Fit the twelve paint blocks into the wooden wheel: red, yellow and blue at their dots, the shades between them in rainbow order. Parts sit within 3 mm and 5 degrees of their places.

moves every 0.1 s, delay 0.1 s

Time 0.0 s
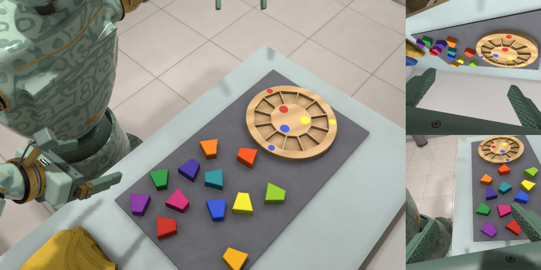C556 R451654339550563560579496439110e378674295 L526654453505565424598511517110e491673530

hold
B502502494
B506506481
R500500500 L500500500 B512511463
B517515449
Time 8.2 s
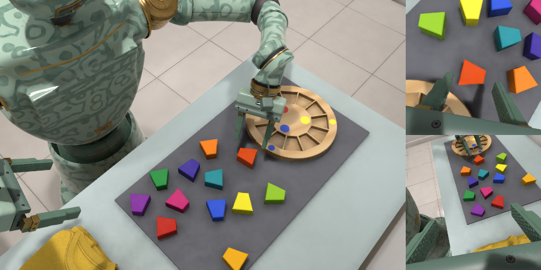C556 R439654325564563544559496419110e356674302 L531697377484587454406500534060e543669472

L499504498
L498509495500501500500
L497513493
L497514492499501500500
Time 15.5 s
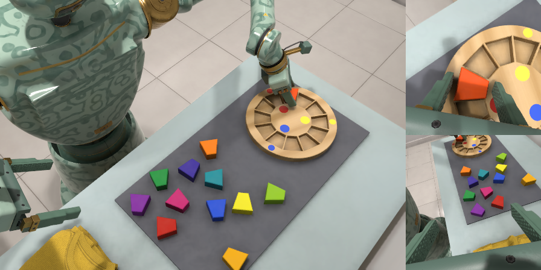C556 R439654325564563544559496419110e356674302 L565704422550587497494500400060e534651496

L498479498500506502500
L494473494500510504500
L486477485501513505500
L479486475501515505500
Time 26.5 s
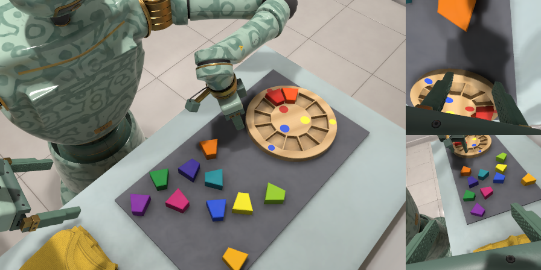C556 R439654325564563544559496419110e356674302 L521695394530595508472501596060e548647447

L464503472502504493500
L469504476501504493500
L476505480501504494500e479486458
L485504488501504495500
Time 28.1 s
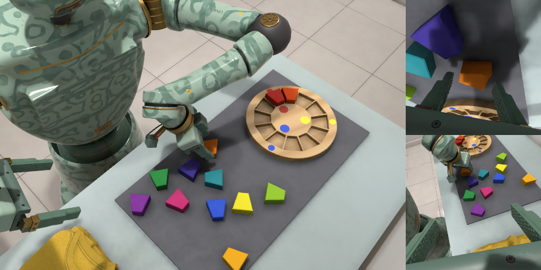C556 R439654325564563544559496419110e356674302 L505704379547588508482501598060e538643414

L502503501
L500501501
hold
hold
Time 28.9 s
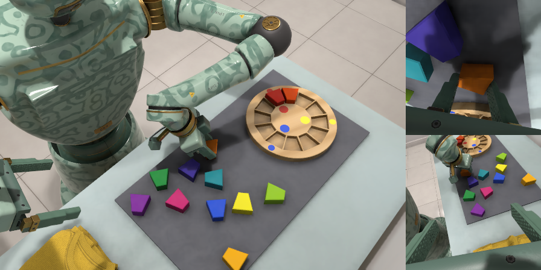C556 R439654325564563544559496419110e356674302 L507707379547588508482501598043e539645415

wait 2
L499495500500501500500
L500489501500502499500
L504478503500506499500
L510470506500510500500
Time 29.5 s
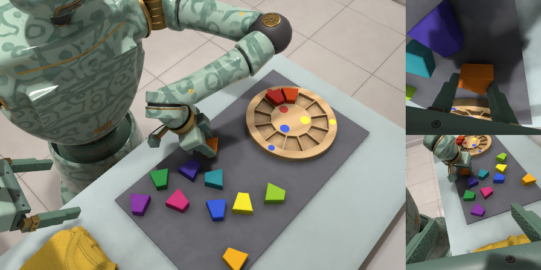C556 R439654325564563544559496419110e356674302 L507703379548588507485501599043e539643415

L521470512500511500500e514493535
L532474518500511500500e517497550
L539484524500512500500e516506561
L542493526500512500500e513519567
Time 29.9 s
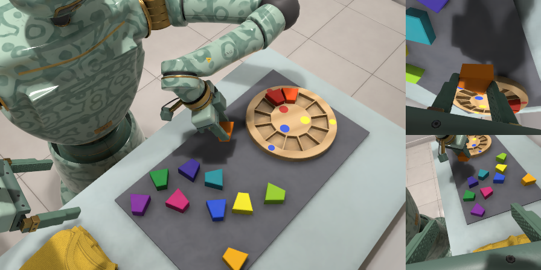C556 R439654325564563544559496419110e356674302 L518691385547588498502501600043e544639430

L544499527500512499500
L545500527500512499500
L545499527500512499500
L545499527500512499500
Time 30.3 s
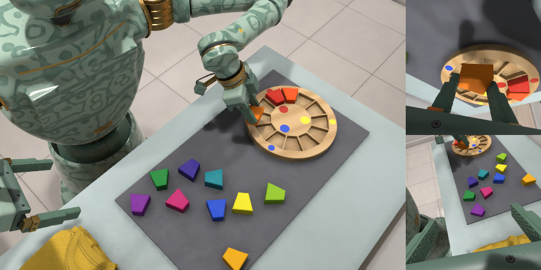C556 R439654325564563544559496419110e356674302 L537690397546588489520501598043e548649461

L545500527500512499500
L545499527500512499500
L544499527500513499500
L542500526500513500500
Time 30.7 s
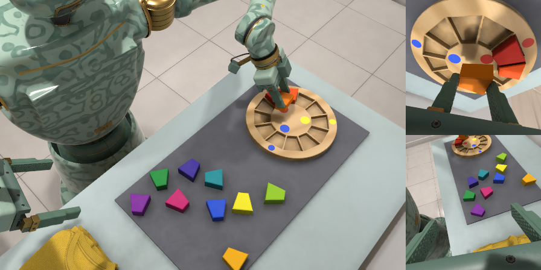C556 R439654325564563544559496419110e356674302 L557690409544588482537501593043e539652488

L537502523500512500500
L529505518500512499500
L517509511500509499500
L508510505500506500500
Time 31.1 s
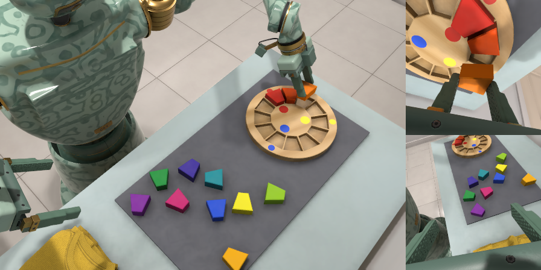C556 R439654325564563544559496419110e356674302 L572692418541588474553500585043e531648501

L503507501
L500504500
hold
hold
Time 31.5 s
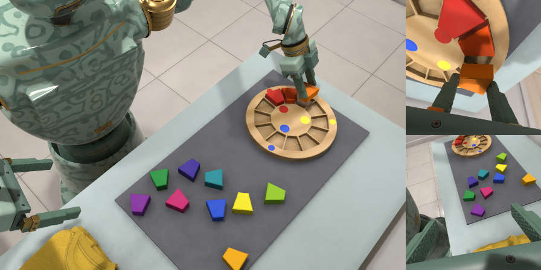C556 R439654325564563544559496419110e356674302 L574695418540588473556500583043e530648502

hold
L500503501
L500506502
L500509502
L499512501
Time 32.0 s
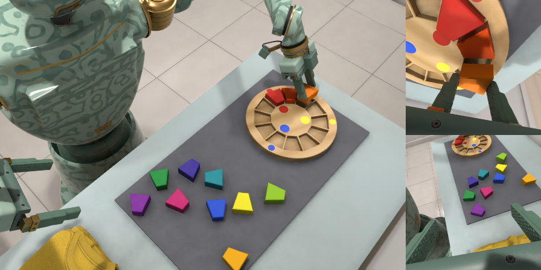C556 R439654325564563544559496419110e356674302 L574696419540588473556500583043e530648502

L499513500
L499511500499500500500
L500509500
L499508500
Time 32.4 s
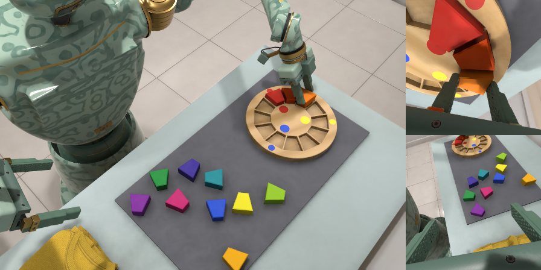C556 R439654325564563544559496419110e356674302 L574702419540588473556500583043e530648502

L499505500
hold
hold
L499501500500500501517
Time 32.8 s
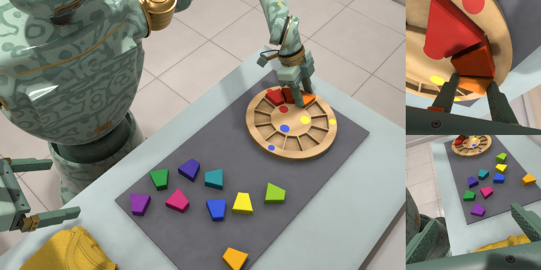C556 R438654325564563544559496419110e356674302 L574704419540587472556500583043e530648502

hold
hold
L500499501
hold
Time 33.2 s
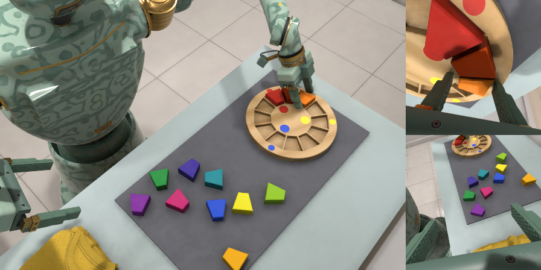C556 R439654325564563544559496419110e356674302 L574704419540588472556501583060e530648502

hold
hold
L500495500
L499489500501499501500
L497481499503497504500
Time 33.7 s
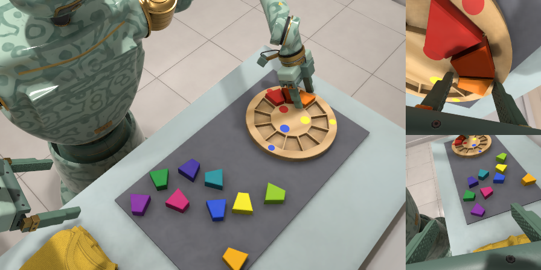C556 R439654325564563544559496419110e356674302 L574704419540588472556501583060e530648502

L495476496505494507500
L489480487506492510500
L482487477506492511500
L476495467506491512500
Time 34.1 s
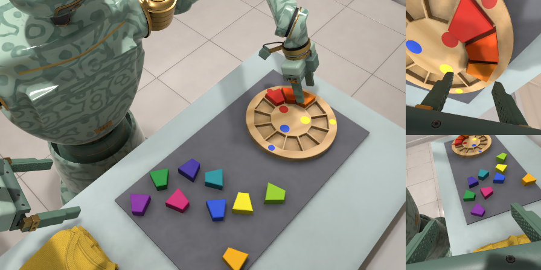C556 R439654325564563544559496419110e356674302 L571695416532593481549501587060e534650496

L472499461506491512500e525509448
L470500458506492512500
L469499458506491512500
L469500458505491512500
